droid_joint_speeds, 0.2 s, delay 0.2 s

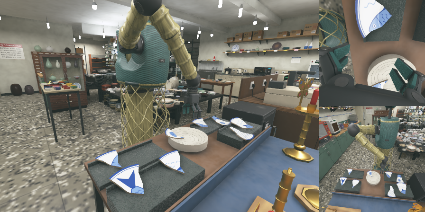R joints 106 20 42 121 78 47 26, 552 -39 890, 4 -2 -100, 96 -27 4, 111. Torso joints 800. Base. Camera 1130 -771 1213, -75 61 -28, 63 78 2

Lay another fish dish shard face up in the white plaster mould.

[-0.16, -0.32, 0.10, -0.26, 0.04, 0.01, -0.24, 0.00, 0.005, 0.000, 0.000, 0.00]
